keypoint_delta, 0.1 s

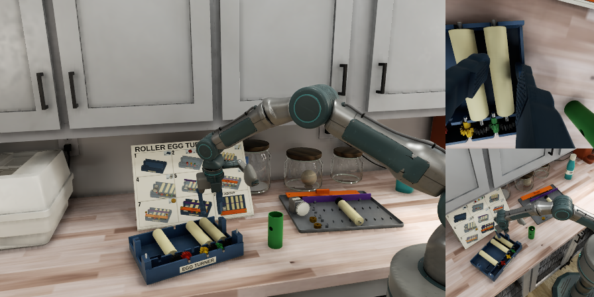R -30 536 1151, 6 98 18, 99 -8 11, 39. Base. Camera 648, -1 26 97, 100 2 0

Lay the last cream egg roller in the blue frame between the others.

R551478518502497513500503476 B500500500
